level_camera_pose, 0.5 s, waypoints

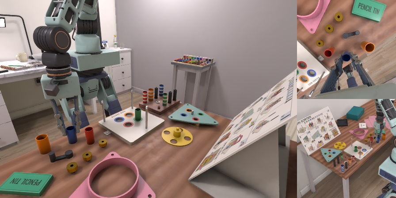R -258 316 462, -1 100 0, -89 -1 -45, 28. Base. Camera 1153, 1 40 91, 100 -2 0
R436579366499600500411499455028 B500500500

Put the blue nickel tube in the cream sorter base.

R442557371499600500411499455026
